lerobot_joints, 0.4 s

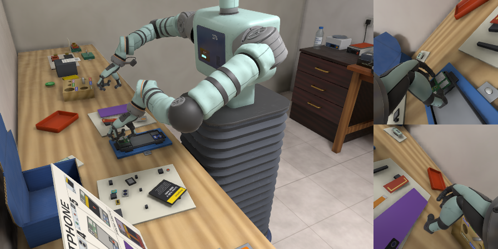R joints 7 79 -15 134 66 -77 76, 389 -330 100, -1 0 -100, 100 0 -1, 25, tips 13 13 91, 14 64 92, 5 37 62. L joints 68 25 -81 105 60 -105 131, 429 -24 27, 0 -3 -100, -100 0 0, 22, tips 13 -15 91, 14 -62 91, 5 -37 54. Torso joints 289. Base. Camera 625 878 585, -39 -78 -49, -89 45 -1
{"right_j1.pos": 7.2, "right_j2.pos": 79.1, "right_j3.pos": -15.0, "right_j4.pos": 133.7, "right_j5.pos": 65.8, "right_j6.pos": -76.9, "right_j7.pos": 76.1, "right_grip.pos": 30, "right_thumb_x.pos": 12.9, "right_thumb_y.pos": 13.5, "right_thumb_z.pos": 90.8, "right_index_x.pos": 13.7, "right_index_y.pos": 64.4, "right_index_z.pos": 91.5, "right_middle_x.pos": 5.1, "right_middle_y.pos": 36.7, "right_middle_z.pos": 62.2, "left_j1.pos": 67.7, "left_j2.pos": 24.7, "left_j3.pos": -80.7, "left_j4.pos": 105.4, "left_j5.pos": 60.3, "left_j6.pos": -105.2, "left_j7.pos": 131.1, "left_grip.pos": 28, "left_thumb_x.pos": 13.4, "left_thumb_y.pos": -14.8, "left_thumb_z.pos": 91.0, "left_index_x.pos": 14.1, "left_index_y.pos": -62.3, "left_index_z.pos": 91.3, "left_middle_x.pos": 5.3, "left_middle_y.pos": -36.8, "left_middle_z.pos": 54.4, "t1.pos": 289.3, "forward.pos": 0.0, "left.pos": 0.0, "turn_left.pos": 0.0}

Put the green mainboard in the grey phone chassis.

{"right_j1.pos": 7.1, "right_j2.pos": 79.1, "right_j3.pos": -14.9, "right_j4.pos": 133.6, "right_j5.pos": 65.8, "right_j6.pos": -76.7, "right_j7.pos": 76.0, "right_grip.pos": 31, "right_thumb_x.pos": 12.9, "right_thumb_y.pos": 13.4, "right_thumb_z.pos": 90.8, "right_index_x.pos": 13.4, "right_index_y.pos": 64.6, "right_index_z.pos": 92.3, "right_middle_x.pos": 5.8, "right_middle_y.pos": 36.7, "right_middle_z.pos": 62.3, "left_j1.pos": 65.2, "left_j2.pos": 26.9, "left_j3.pos": -80.4, "left_j4.pos": 106.7, "left_j5.pos": 54.4, "left_j6.pos": -97.8, "left_j7.pos": 129.6, "left_grip.pos": 9, "left_thumb_x.pos": 14.4, "left_thumb_y.pos": -17.8, "left_thumb_z.pos": 90.0, "left_index_x.pos": 14.6, "left_index_y.pos": -58.3, "left_index_z.pos": 90.3, "left_middle_x.pos": 5.3, "left_middle_y.pos": -37.8, "left_middle_z.pos": 54.4, "t1.pos": 289.3, "forward.pos": 0.0, "left.pos": 0.0, "turn_left.pos": 0.0}
